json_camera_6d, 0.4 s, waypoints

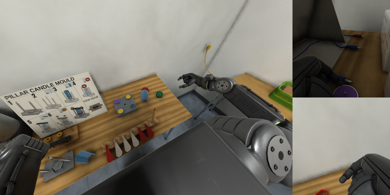R 195 -84 559, -82 31 49, 5 -81 59, 30, tips 13 10 105, 13 68 105, 5 37 62, -8 34 55, -18 33 50. L -786 346 521, -56 26 79, 42 -73 54, 21, tips 13 -16 104, 13 -62 105, 6 -38 53, -8 -34 48, -18 -34 43. Base. Head -27 54. Camera 653, 0 -59 -81
{"right": {"position": [0.195, -0.084, 0.559], "rotation": [-0.576, -0.505, -0.643, 0.048, -0.806, 0.590], "gripper": 0.030, "thumb": [0.013, 0.010, 0.105], "index": [0.013, 0.068, 0.105], "middle": [0.005, 0.037, 0.062], "ring": [-0.008, 0.034, 0.055], "little": [-0.018, 0.033, 0.050]}, "left": {"position": [-0.786, 0.346, 0.521], "rotation": [-0.720, -0.627, -0.298, 0.417, -0.734, 0.537], "gripper": 0.021, "thumb": [0.013, -0.016, 0.104], "index": [0.013, -0.062, 0.105], "middle": [0.006, -0.038, 0.053], "ring": [-0.008, -0.034, 0.048], "little": [-0.018, -0.034, 0.043]}, "base": [0.000, 0.000, 0.000], "head": [-0.480, 0.935]}

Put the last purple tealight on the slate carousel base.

{"right": {"position": [0.195, -0.084, 0.559], "rotation": [-0.575, -0.505, -0.644, 0.048, -0.806, 0.590], "gripper": 0.030, "thumb": [0.011, 0.012, 0.105], "index": [0.013, 0.068, 0.105], "middle": [0.005, 0.037, 0.062], "ring": [-0.008, 0.034, 0.055], "little": [-0.017, 0.032, 0.050]}, "left": {"position": [-0.764, 0.282, 0.465], "rotation": [-0.717, -0.627, -0.303, 0.411, -0.733, 0.542], "gripper": 0.006, "thumb": [0.013, -0.024, 0.103], "index": [0.013, -0.054, 0.104], "middle": [0.006, -0.038, 0.054], "ring": [-0.009, -0.036, 0.047], "little": [-0.018, -0.034, 0.043]}, "base": [0.000, 0.000, 0.000], "head": [-0.479, 0.935]}
